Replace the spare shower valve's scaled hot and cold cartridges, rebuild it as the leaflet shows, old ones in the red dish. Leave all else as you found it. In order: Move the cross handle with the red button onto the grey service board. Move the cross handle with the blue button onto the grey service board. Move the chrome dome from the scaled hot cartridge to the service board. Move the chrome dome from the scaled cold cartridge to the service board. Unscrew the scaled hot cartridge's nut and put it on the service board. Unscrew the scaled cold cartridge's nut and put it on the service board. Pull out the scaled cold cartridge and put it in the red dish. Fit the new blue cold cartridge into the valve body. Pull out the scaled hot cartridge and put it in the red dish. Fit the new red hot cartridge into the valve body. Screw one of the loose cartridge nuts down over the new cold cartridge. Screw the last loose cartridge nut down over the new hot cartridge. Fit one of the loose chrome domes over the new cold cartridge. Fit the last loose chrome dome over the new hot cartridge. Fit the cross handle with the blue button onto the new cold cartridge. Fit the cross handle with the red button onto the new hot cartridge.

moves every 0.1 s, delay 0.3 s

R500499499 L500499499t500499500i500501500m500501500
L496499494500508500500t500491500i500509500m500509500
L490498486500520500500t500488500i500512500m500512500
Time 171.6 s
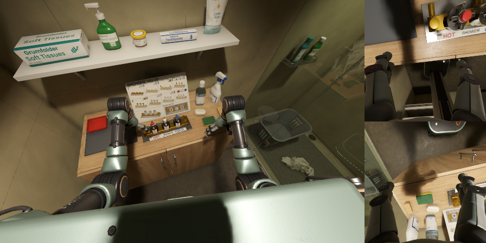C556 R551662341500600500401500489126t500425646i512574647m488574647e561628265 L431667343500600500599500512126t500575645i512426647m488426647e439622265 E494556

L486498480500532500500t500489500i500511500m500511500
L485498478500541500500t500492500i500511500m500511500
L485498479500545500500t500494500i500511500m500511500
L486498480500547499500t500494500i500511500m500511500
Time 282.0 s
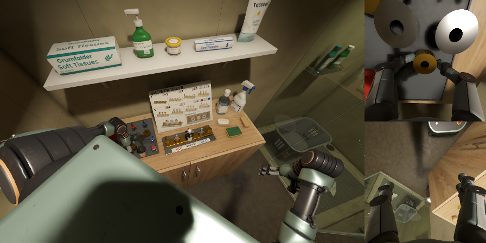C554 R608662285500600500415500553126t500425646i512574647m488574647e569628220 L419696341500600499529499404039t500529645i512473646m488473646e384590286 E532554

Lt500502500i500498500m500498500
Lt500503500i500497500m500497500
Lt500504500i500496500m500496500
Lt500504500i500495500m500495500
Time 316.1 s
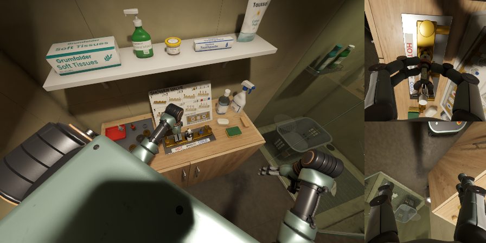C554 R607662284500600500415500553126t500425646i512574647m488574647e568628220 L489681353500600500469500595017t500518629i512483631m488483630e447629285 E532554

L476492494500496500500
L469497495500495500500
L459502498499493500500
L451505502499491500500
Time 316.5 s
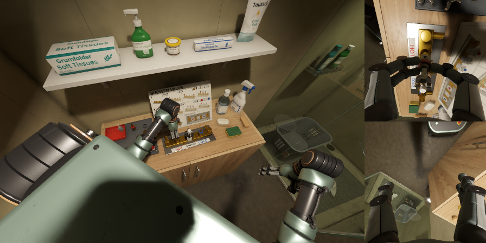C554 R607662284500600500415500553126t500425646i512574647m488574647e568628219 L484671351500600500467500594017t500518629i512483631m488483630e441628286 E532554

L448506506500490500500
L446506508500488500500
L445506509500487500500
L445506510500487500500
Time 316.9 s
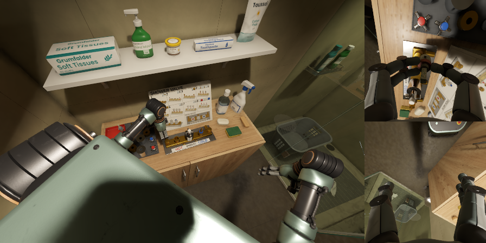C554 R608662284500600500415500553126t500425646i512574647m488574647e568628220 L466673352500600500457500590017t500518629i512483631m488483630e421622288 E532554

L446506510500486500500
L447506509500486500500t500495498i500506497m500505498
L445507509500486500500
L445506509501487500500
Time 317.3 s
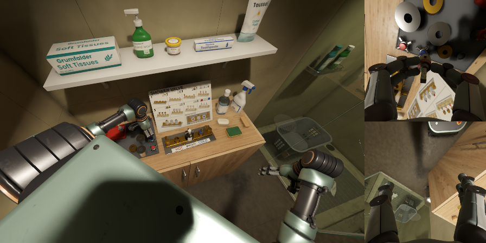C554 R608662284500600500415500553126t500425646i512574647m488574647e569628220 L443676356500600500441500580017t500518629i512483631m488483630e398605293 E532554

L447506509501488500500
L446506509500489500500
L450506508500491500500
L453505508500492500500
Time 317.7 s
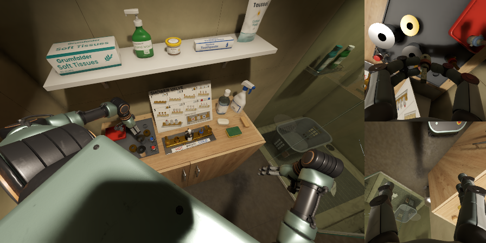C554 R608662284500600500415500553126t500425646i512574647m488574647e569628220 L419680361500600500425500567017t500518629i512483631m488484631e386587298 E532554

L464503505500495500500
L474502503500497501500
L487500501501498501500
hold
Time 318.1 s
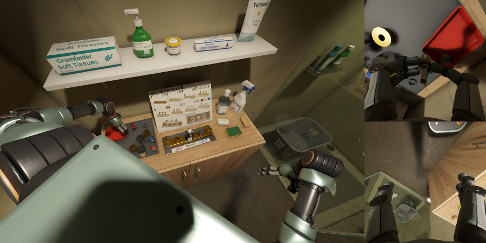C554 R608662284500600500415500553126t500425646i512574647m488574647e569628219 L397683365501600499417501556017t500518629i512483631m488484631e384580300 E532554

hold
hold
hold
hold
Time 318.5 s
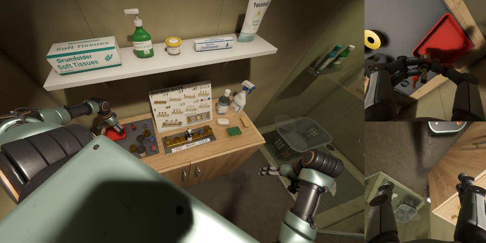C554 R608662284500600500415500553126t500425646i512574647m488574647e569628219 L393683366500600500416500554017t500518629i512483631m488484631e384580300 E532554

L501499498
L502498498
L502498498
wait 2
L497503498
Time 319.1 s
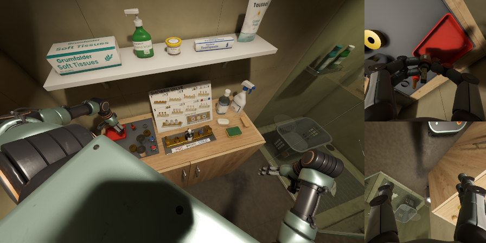C554 R608662284500600500415500553126t500425646i512574647m488574647e569628220 L393683366500600500416500554017t500518629i512483631m488484631e384580300 E532554

L494509497
L496516497
L499521498
L501520499
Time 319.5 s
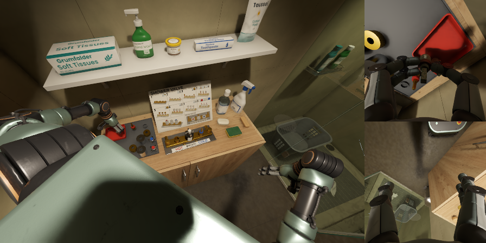C554 R608662284500600500415500553126t500425646i512574647m488574647e569628220 L393685365500600500416500554017t500518629i512483631m488484631e384581299 E532554

L501517499
L500513499
L500509499t500496498i500505497m500503499
L500504499t500499499i500502499m500501499
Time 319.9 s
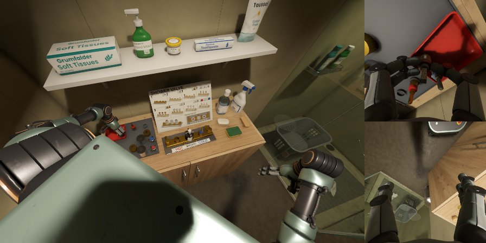C554 R608662284500600500415500553126t500425646i512574647m488574647e569628220 L392693365500600500416500554017t500518629i512483631m488484631e389592297 E532554

L501501498t500501500i500499500m500499500
Lt500502500i500497500m500497500
Lt500503500i500496500m500496500
Lt500505500i500495500m500495500
